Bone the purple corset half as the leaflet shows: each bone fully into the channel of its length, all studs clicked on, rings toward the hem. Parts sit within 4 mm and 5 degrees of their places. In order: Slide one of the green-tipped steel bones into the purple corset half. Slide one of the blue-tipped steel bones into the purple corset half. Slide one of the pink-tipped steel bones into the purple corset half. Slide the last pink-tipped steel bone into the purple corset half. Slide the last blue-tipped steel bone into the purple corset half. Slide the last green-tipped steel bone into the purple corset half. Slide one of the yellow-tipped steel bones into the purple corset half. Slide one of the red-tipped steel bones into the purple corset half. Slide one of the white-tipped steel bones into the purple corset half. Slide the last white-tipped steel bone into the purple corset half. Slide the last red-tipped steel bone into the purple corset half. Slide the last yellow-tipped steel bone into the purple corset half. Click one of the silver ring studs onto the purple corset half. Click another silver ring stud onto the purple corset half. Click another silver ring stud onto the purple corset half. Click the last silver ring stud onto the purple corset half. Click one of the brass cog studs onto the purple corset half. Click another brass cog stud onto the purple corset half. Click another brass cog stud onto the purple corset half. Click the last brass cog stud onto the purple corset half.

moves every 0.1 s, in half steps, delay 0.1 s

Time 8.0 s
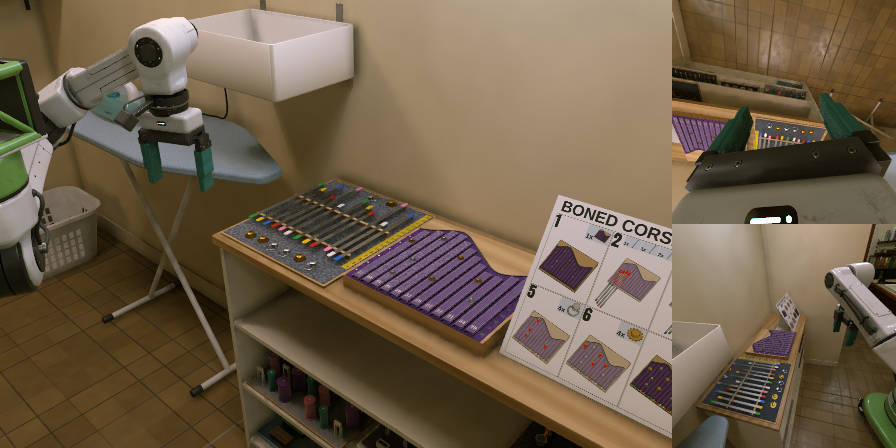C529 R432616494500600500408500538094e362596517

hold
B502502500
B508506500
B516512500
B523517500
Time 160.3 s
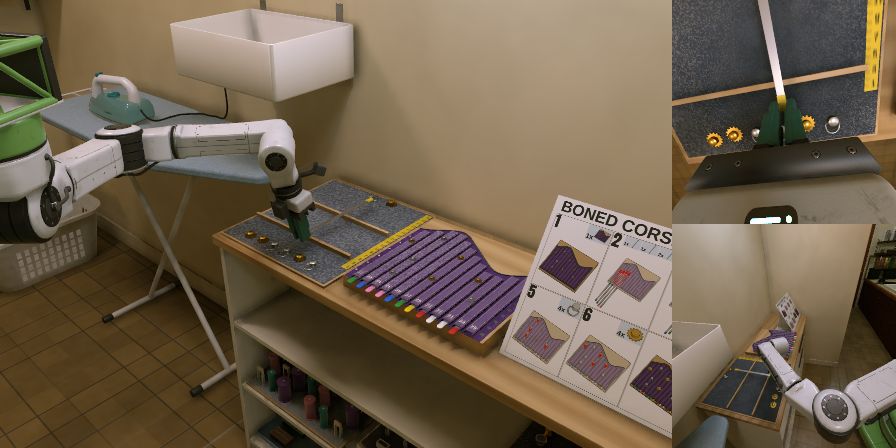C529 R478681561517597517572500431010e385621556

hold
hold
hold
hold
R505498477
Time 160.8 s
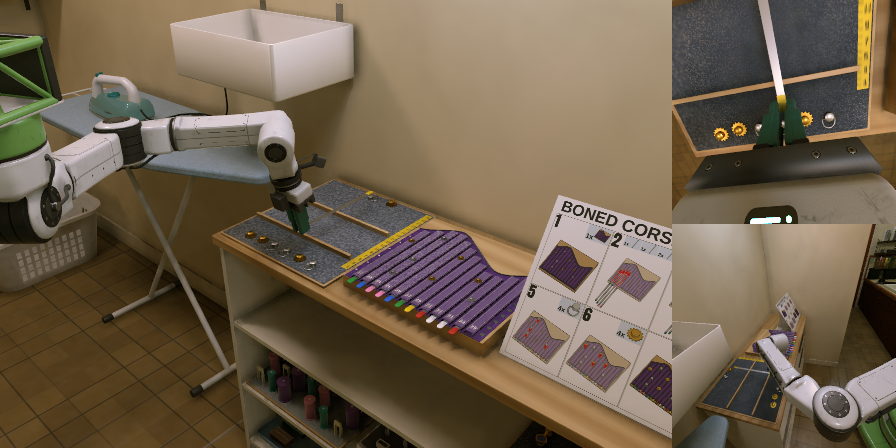C529 R478678561517597517572500431010e385620557

R512498451
R521498421
R526498403
R529498391
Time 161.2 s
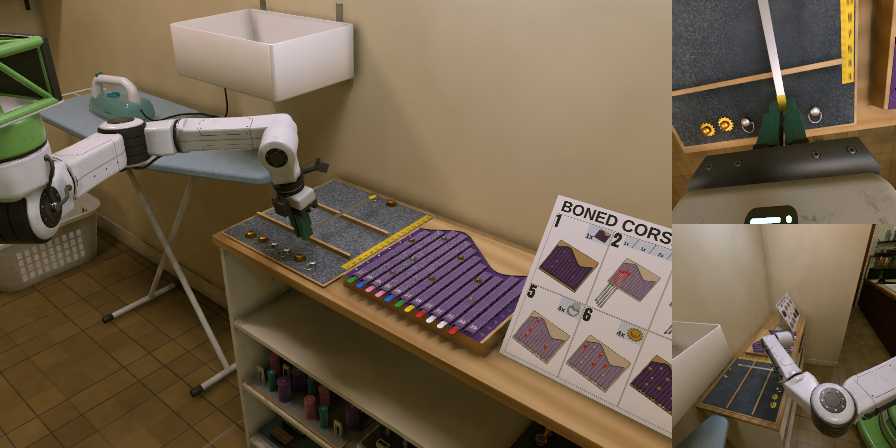C529 R481678549517597517572500431010e391620556

R528496388e565496484
R529496386e568492482
R528496388
R528498388499500502500
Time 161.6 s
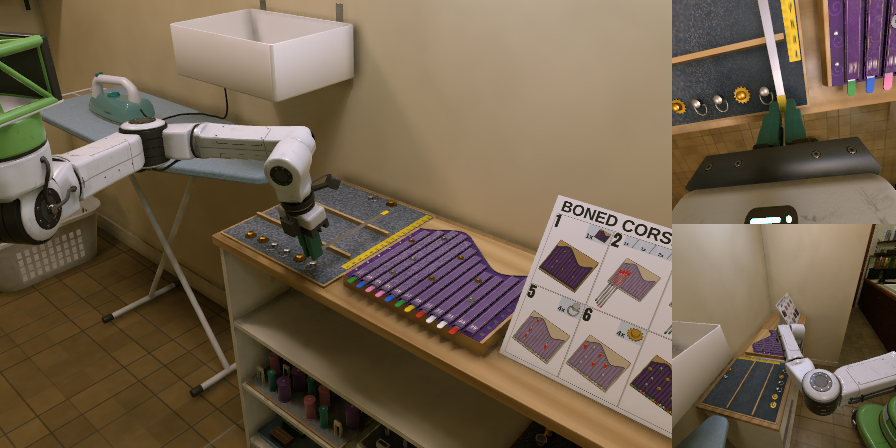C529 R486678529517597517572500431010e401619553

R529498386
R529498386
R529498386
R531496387e583498448
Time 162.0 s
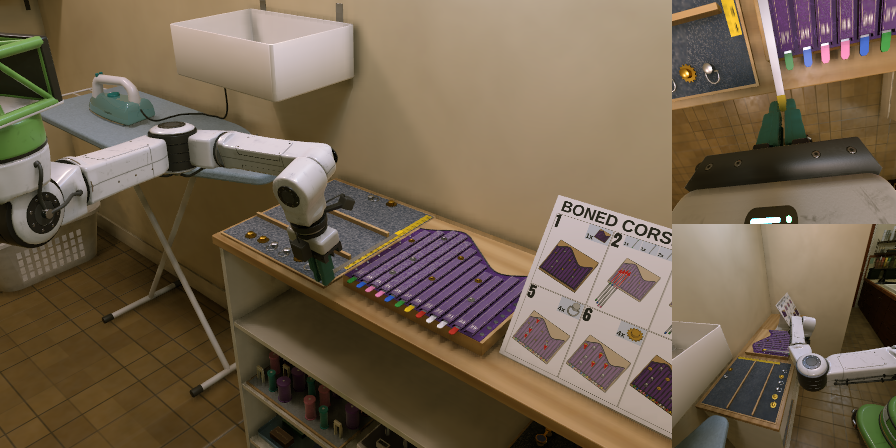C529 R493677502516597517572500431010e422620543

R531498387e581496443
R528496388e577500438
R528498388e573504433
R530498389498500499500e574498424
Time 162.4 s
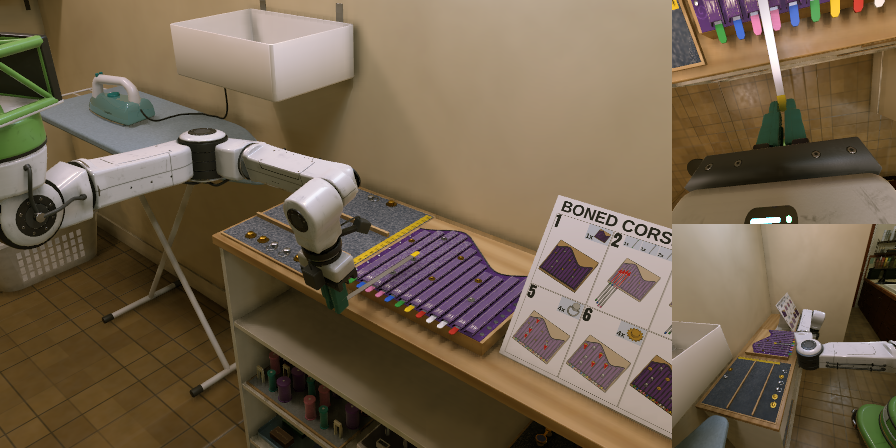C529 R499677481516597517572500431010e435620534

R530498389
R528496388
R529496386
R529498386
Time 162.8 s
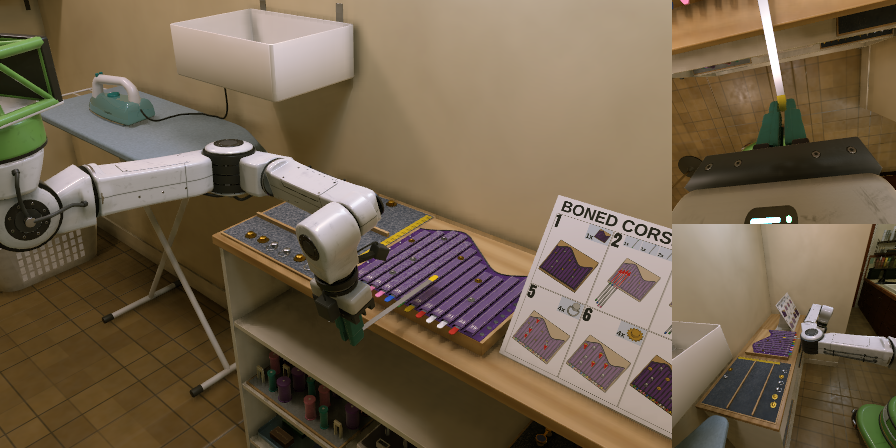C529 R506676455516597517572500431010e453620512

R528498388
R528500392e541492405
R526506403499500502500
R517524435
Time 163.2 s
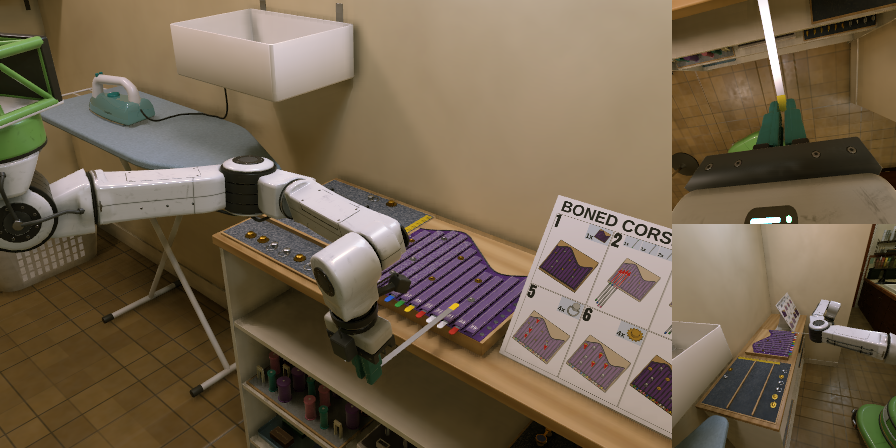C529 R512677432515597517572500431010e463619491

R508544469
R503542492
R499528497
R500512500
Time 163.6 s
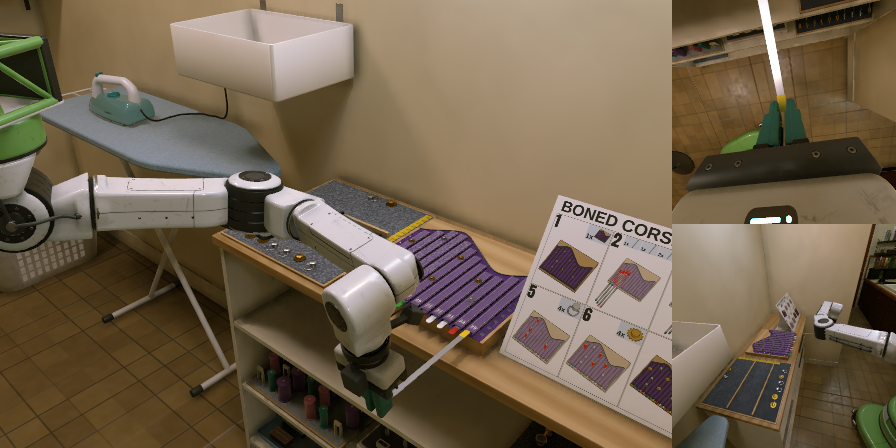C529 R513684425515598516572501431010e463624487

R500504500
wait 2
R500500500
R502500504
R506500506
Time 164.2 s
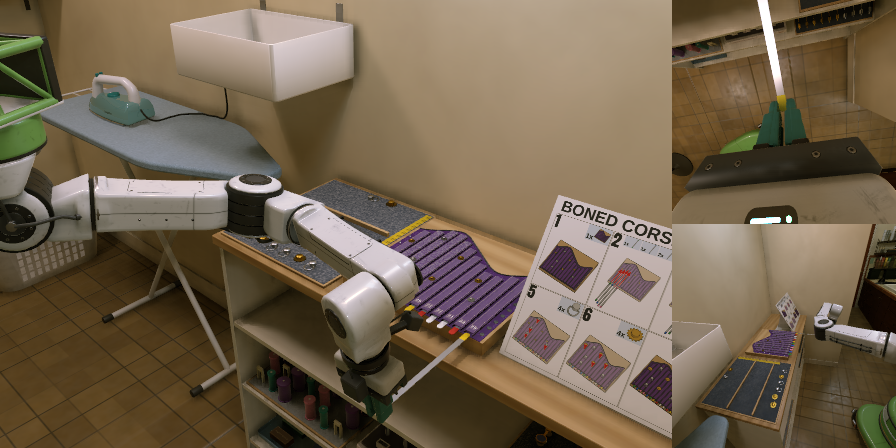C529 R514685425515597516572500431010e463624487

R510500511
R515500514
R515500517
R510498511
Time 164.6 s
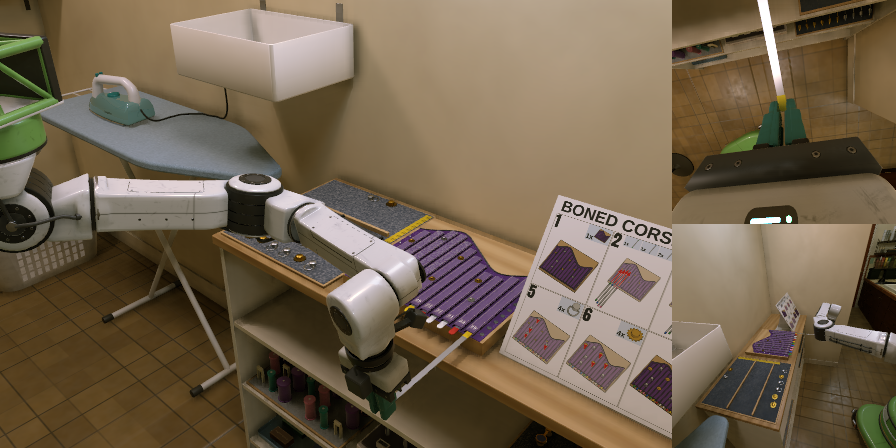C529 R516685427515598516572500431010e463624488

hold
hold
hold
R513500513501502498500
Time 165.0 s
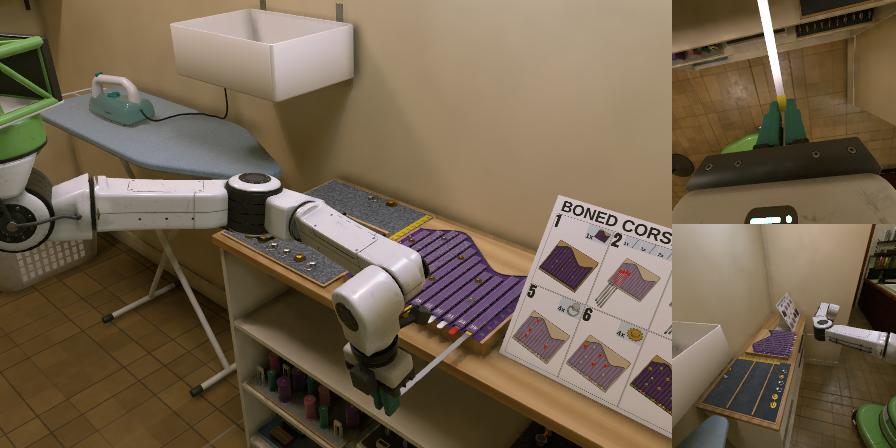C529 R517685429515598516572500431010e463624488

R528500530
R544498549
R557498560e497490512
R566498568e499486509
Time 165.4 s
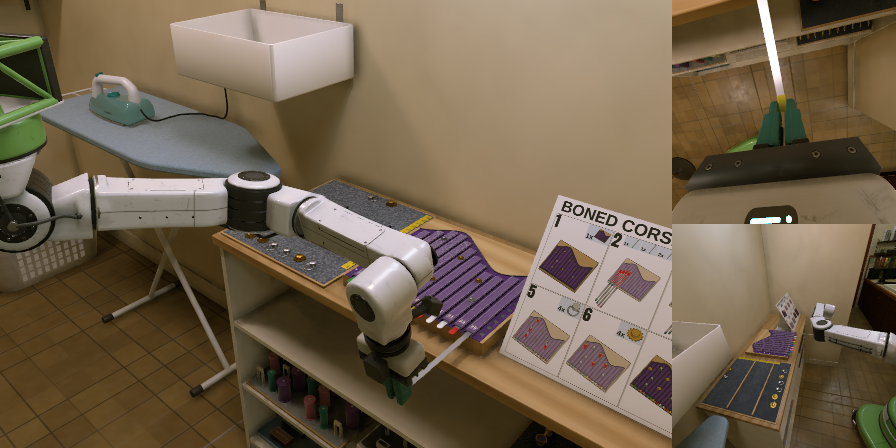C529 R524685436515597516572500430010e462624490

R570500573
R569500574
R570498573
R568498572
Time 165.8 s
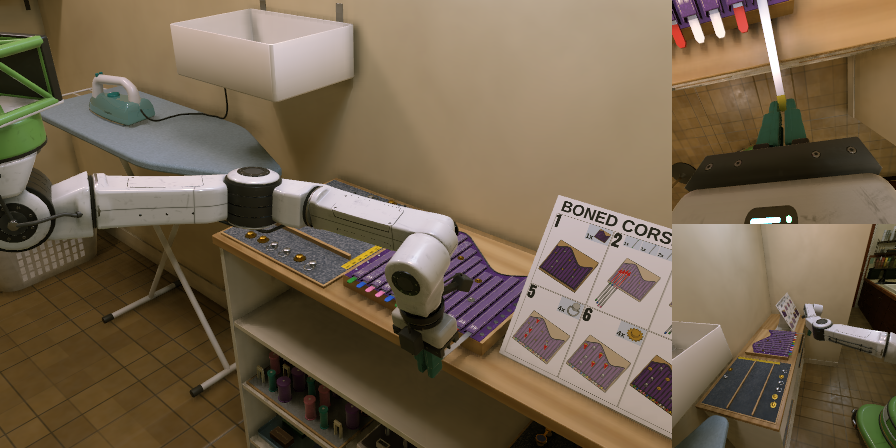C529 R540685453515598516572500430010e463622490

R564498567
R551498551
R537500535
R524500522
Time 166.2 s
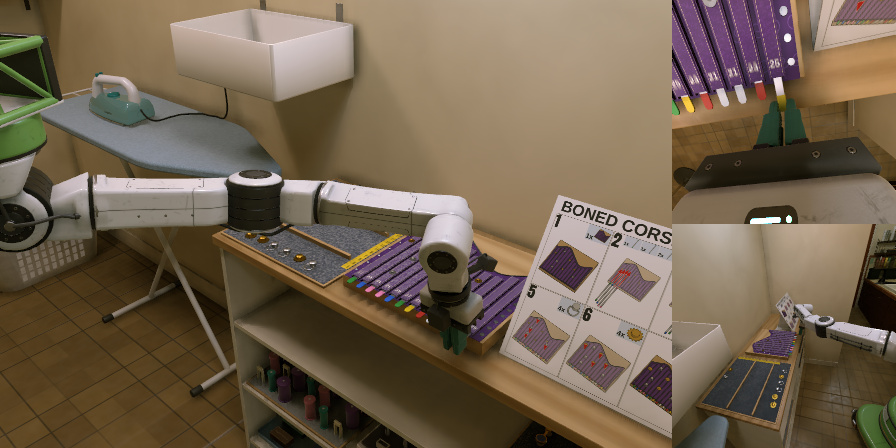C529 R550685464515598516572500430010e464621485

R513500513
R506498506
R502498501500500500510
R500498500500500500505
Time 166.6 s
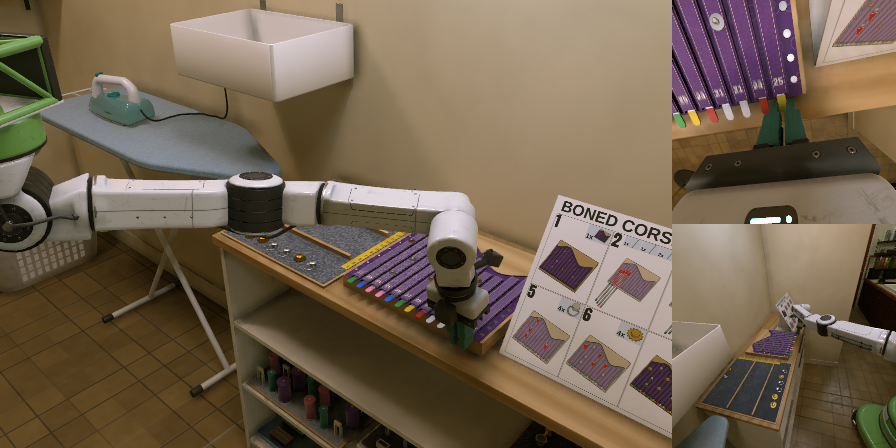C529 R553685466515598516572500430010e465620481

hold
R500500500
hold
hold
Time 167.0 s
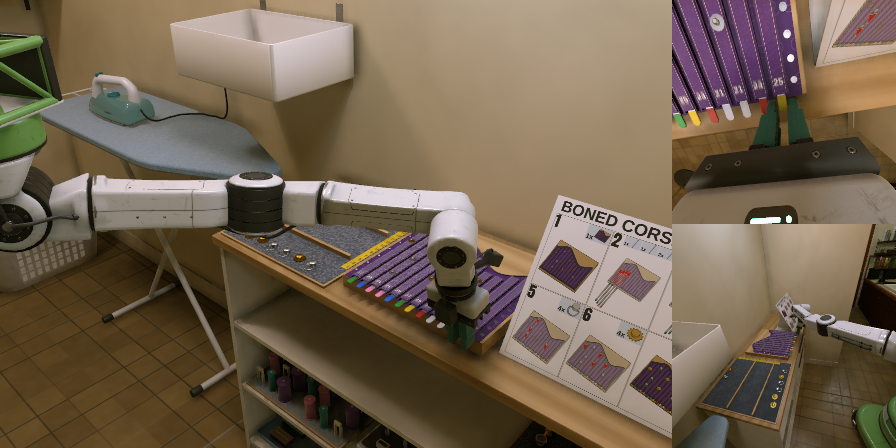C529 R553685466515597516572500430015e465620481

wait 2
R501480498
R497462501
R487446509
R472448522e489474562
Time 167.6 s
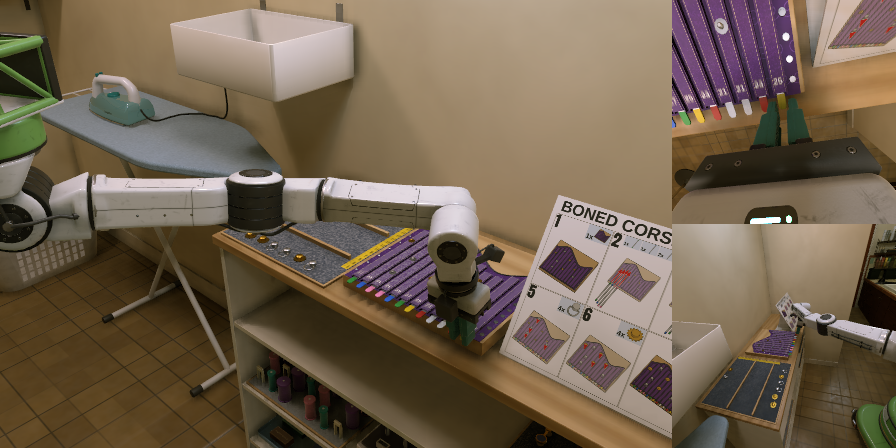C529 R552680466516597516572500430015e465618484

R449464539
R429488552
R419498560
R417500561
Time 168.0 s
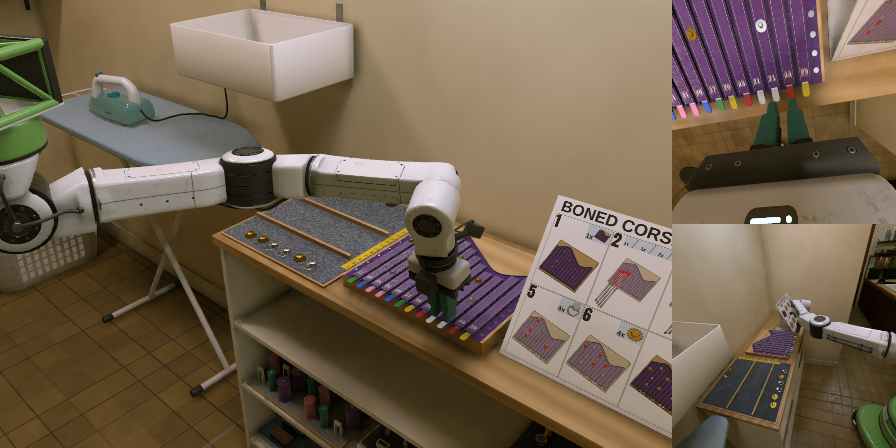C529 R543674474516597516572500430015e460616501

R417500561
R419502560e437504588
R420502558e439500577
R425500554
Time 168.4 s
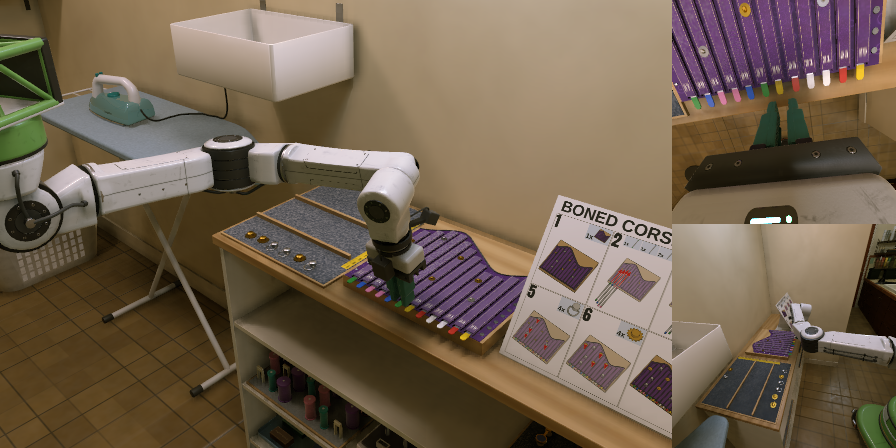C529 R524674488516597516572500430015e444617526

R440502542
R460500529
R479500515
hold
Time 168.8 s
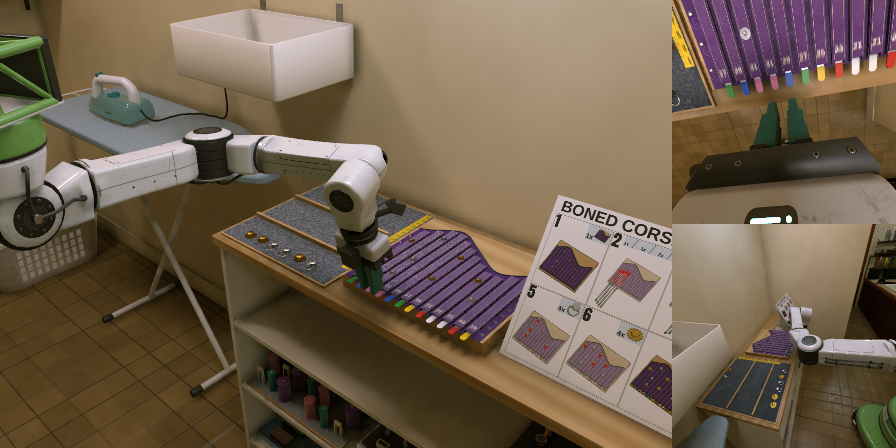C529 R513674496516597516572500430015e436618534

hold
hold
R500500500 B502497500
B507489500
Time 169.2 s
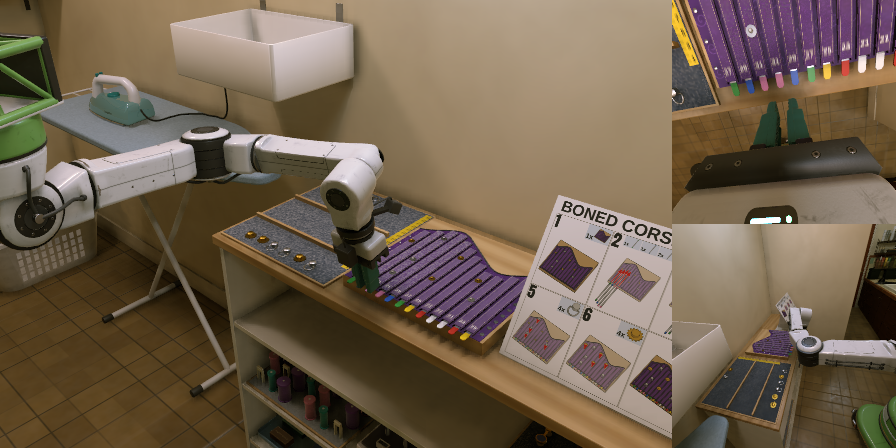C529 R513674496516597516572500430015e436618534

B512476500
B517465500
B522456500
B526450500
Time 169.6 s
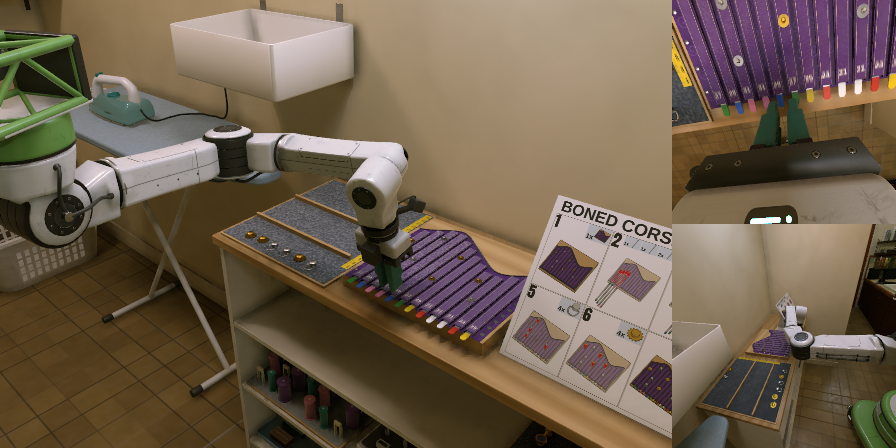C529 R526674497516597516572500430015e447619535

B527447500
B526448500
B524453500
B520460500
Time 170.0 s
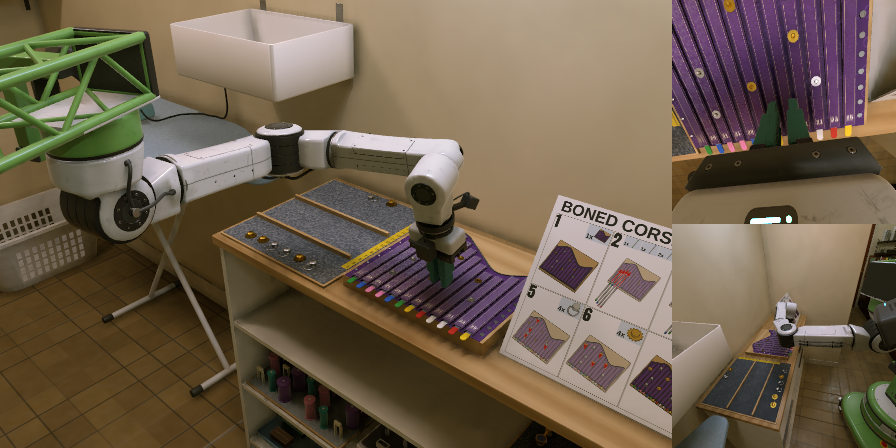C529 R554674499515597516572500430015e477618537

B515470500
B509482500
hold
hold
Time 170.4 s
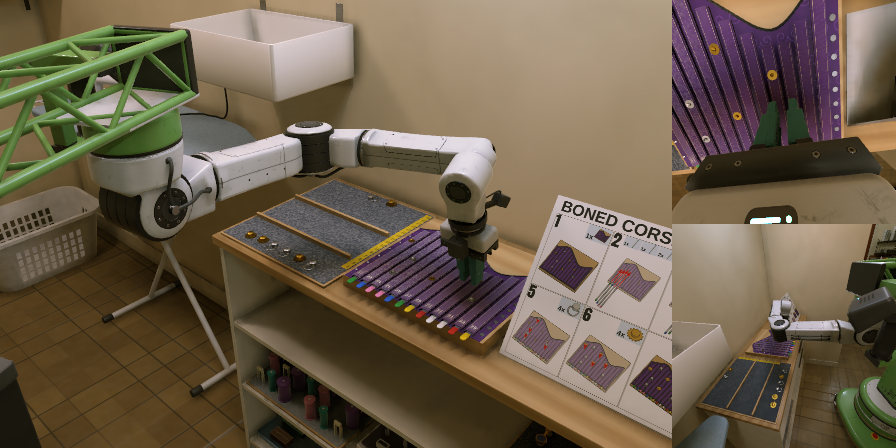C529 R563674500515597516572500430015e486618538

hold
hold
hold
R493500522502492497519
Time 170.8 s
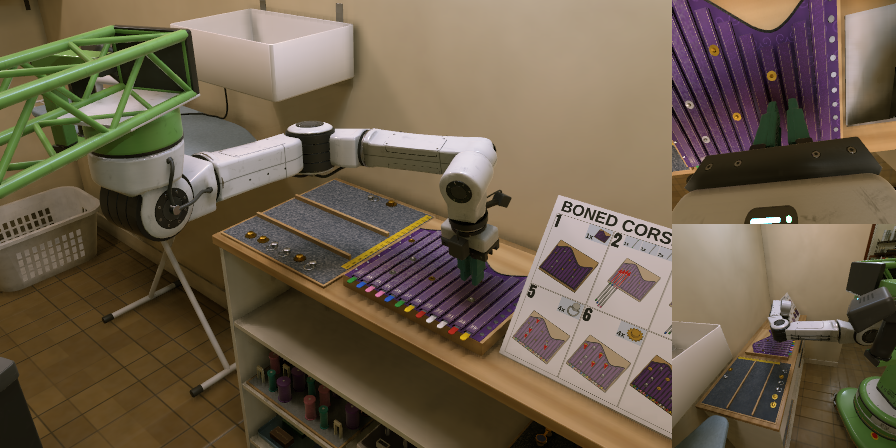C529 R563674500515597516572500430015e486618538

R486500545506484494500
R477500573510476492500
R474500590513472491500
R469500601514468492500
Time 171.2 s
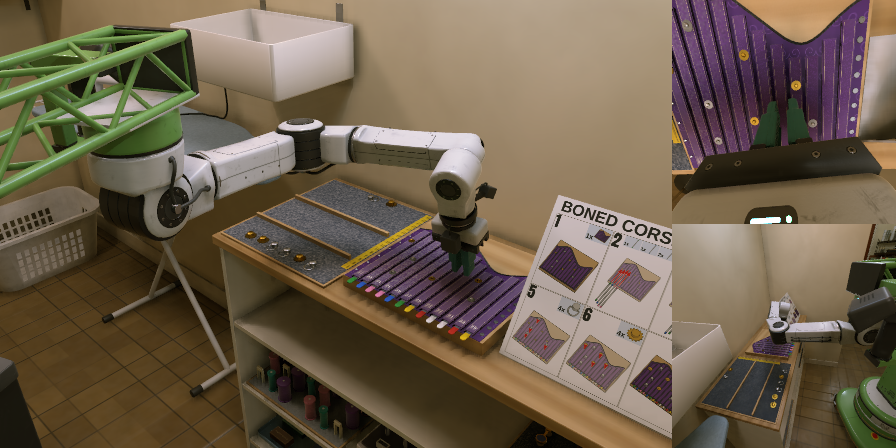C529 R559674514517595525582500443015e479618544

R466500602515466491500e454488532
R466500602515466491500e456486529
R467500605517466492500
R466500602518466495500
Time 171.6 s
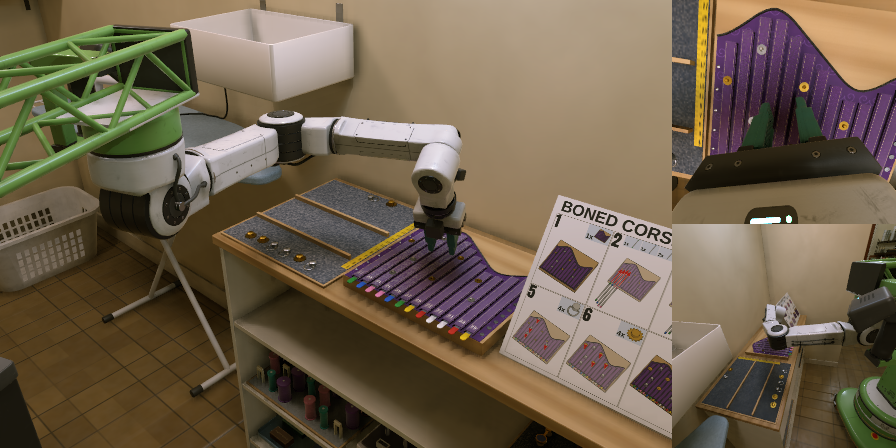C529 R553675533516591537592500461034e472616549

R466498602517466496500
R464498602517466496500
R464498602518466497500
R465500601518466497500
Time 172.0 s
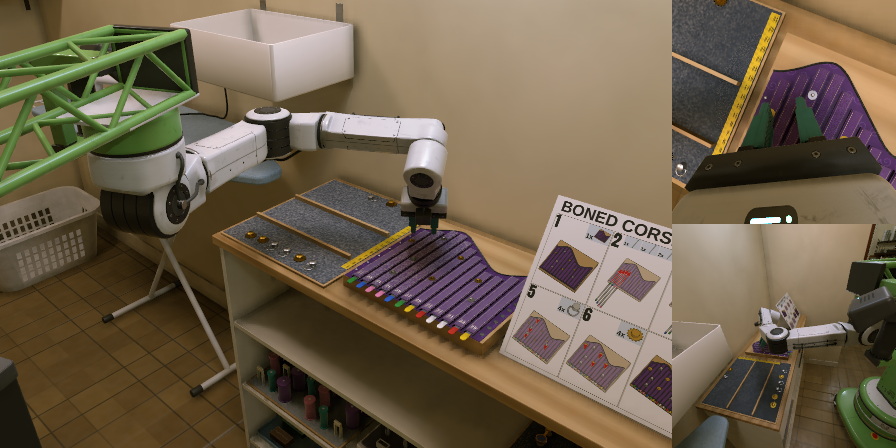C529 R546675554508586551599500485034e464615552

R464500602519466500500e486490508
R462498601518466502500e492488505
R463496600518468502500
R464502602516472501500
